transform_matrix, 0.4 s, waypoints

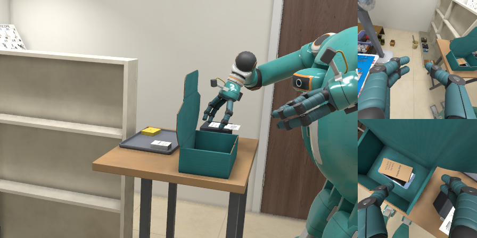R 429 -78 124, 40 18 -90, 39 -92 -1, 98, tips 0 -58 146, 12 57 147, -12 57 146. L 323 528 291, 81 -32 -50, -28 -95 15, 32, tips 0 25 146, 12 -24 147, -12 -24 147. Base. Camera 486 1292 447, 5 -97 -23, -100 -6 5
right matrix: 0.830 0.392 0.397 0.429 0.348 -0.920 0.181 -0.078 0.436 -0.012 -0.900 0.124; gripper: 0.098; thumb: 0.000 -0.058 0.146; index: 0.012 0.057 0.147; middle: -0.012 0.057 0.146
left matrix: 0.521 -0.281 0.806 0.323 -0.021 -0.948 -0.317 0.528 0.853 0.148 -0.500 0.291; gripper: 0.032; thumb: 0.000 0.025 0.146; index: 0.012 -0.024 0.147; middle: -0.012 -0.024 0.147
base: 0.000 0.000 0.000

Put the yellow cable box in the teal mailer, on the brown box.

right matrix: 0.771 0.530 0.352 0.425 0.463 -0.847 0.262 -0.178 0.437 -0.039 -0.898 0.124; gripper: 0.083; thumb: 0.000 -0.054 0.146; index: 0.012 0.050 0.147; middle: -0.012 0.049 0.146
left matrix: 0.522 -0.277 0.807 0.323 -0.020 -0.949 -0.313 0.529 0.853 0.147 -0.501 0.291; gripper: 0.031; index: 0.012 -0.023 0.147; middle: -0.012 -0.023 0.147
